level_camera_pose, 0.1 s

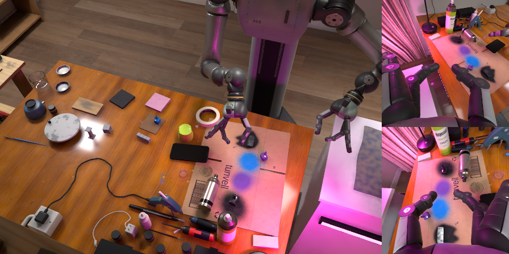R 111 1050 719, -4 66 -75, -96 18 21, 33, tips 0 -26 145, 23 103 129, 0 25 147, -23 103 129. L 425 998 697, -64 50 -58, -67 1 74, 24, tips 0 22 145, 23 -97 134, 0 -20 147, -23 -98 133. Camera 1217, -4 80 60, 100 5 0
R528762430496566425404518521033t500500500i500500500m500500500r500500500 L606749424436550442433501574024t500500500i500500500m500500500r500500500

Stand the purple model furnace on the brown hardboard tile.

R541767430499570429402513514033i500500501r500500501 L608749424436550441433501574025i500496497r500495495
